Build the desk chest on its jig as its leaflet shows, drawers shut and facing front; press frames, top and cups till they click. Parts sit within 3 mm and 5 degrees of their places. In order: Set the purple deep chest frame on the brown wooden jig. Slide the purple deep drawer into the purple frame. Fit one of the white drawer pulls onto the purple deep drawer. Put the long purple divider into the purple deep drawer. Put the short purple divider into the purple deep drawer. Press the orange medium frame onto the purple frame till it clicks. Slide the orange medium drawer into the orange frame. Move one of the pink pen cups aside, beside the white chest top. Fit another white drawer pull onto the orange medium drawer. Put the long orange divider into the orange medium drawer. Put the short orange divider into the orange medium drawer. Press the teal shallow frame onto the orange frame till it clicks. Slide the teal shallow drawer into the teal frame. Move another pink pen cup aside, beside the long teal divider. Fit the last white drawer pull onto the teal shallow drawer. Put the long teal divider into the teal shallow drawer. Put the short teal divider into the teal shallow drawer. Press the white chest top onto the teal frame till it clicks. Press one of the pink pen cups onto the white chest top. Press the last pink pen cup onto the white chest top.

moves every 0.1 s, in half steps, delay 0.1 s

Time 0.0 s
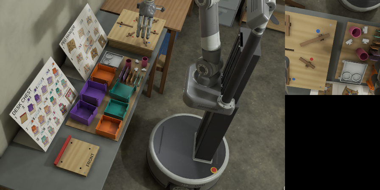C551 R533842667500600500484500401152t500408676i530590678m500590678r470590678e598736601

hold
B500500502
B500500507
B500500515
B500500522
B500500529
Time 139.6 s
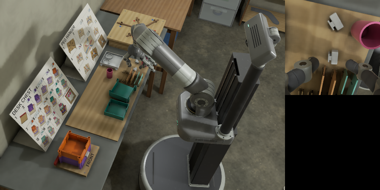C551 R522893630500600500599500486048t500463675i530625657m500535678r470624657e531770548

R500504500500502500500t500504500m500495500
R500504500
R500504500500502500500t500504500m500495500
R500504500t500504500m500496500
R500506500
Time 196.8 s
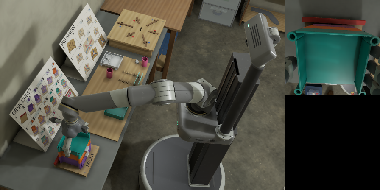C551 R449868469500600500528500596125t500425676i530573678m500573678r470573678e544772475

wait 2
Rt500501501
hold
R500498500
R500494500
R500484500
R500468500
R500456500
R500458500
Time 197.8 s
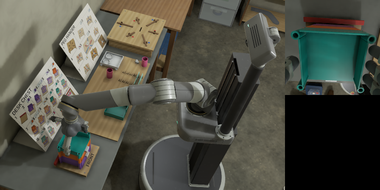C551 R449863469500600500528500596124t500426676i530573678m500573678r470573678e545770476

R500470500
hold
hold
hold
R500500500
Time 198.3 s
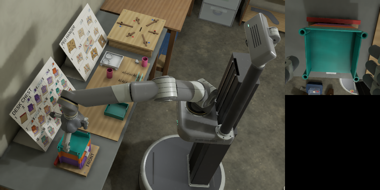C551 R449857469500600500528500596124t500426676i530573678m500573678r470573678e546769477

R500496500t500506500i500493500m500493500r500492500
R500492500t500511500i500488500m500488500r500487500
R501484503t500511500i500488500m500488500r500487500
R504476506500502500500i500488500m500488500r500487500
R509474510500504500500t500505500i500488500m500488500r500487501
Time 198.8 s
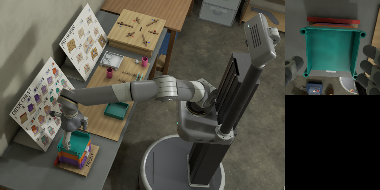C551 R449854469500600500528500596101t500436676i530559678m500559678r470558678e546768478

R513478516500510500500t500505500i500488500m500488500r500487501
R519482522500514500500t500507500i500488500m500488500r500488500
R526488532500518500500t500509500i500488500m500488500r500488500
R534496539500524500500t500510500i500488500m500488500r500488500
R540504546501528498500t500510500i500488500m500488500r500488500
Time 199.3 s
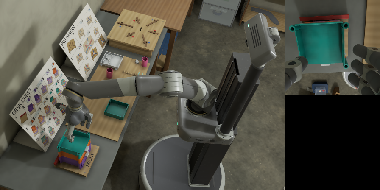C551 R456850477499600500543501590073t500445676i530541678m500541678r470539678e553761479

R543510549501532498500t500511500i500488500m500488500r500488500
R544514553500532500500t500512500i500488500m500488500r500487500
R544518553500532500500t500512500i500488500m500488500r500489500
R544520552501532498500t500512500i500495500m500494500r500494500
R544524552501532498500t500513500i500495500m500495500r500496500
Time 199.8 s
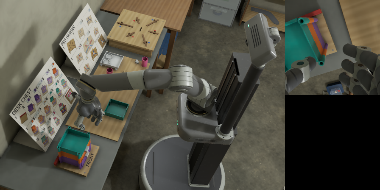C551 R468854491500600499569501573040t500461676i530524678m500524678r470522678e561754481

R544524552501532498500t500513500i500496500m500496500
R544522552503532499500t500513500m500497500
R542522551502530501500t500507498i500495499m500495499r500496499
R542524551500530500500t500503500i500499500m500499500r500500499e514496497
R542524551501532498500t500503500r500501500e510498495
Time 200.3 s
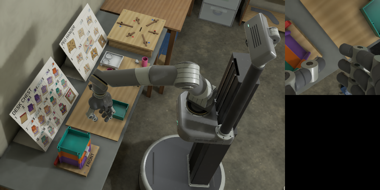C551 R480861506499600499587501549021t500475676i530519678m500519678r470519678e567751481

R544524552501532498500t500502500e509496499
R544524552501532498500i500501500m500501500
R544522552500532500500
R542524551500532500500
R544524552503530499500
